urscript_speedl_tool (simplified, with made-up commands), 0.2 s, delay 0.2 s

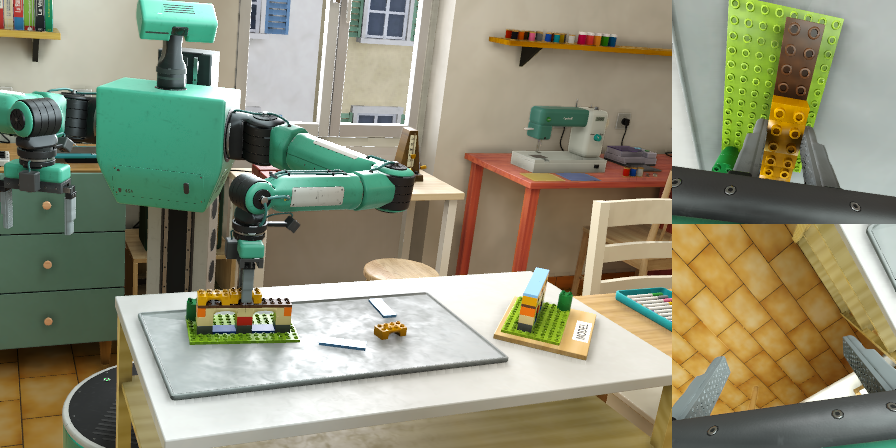R -528 514 1492, 1 100 0, 100 -1 -9, 110. L -127 634 1533, 0 100 0, 24 0 -97, 31. Base. Camera 1514, 3 29 96, 100 -9 0

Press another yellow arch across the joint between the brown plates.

right: speedl(in_tool([0.002, -0.001, -0.001, 0.00, 0.00, 0.00]), a=5)
right: rq_move(0)
left: speedl(in_tool([-0.001, -0.002, 0.036, 0.00, 0.00, 0.00]), a=5)
left: rq_move(255)
set_base([0.000, 0.000, 0.00])
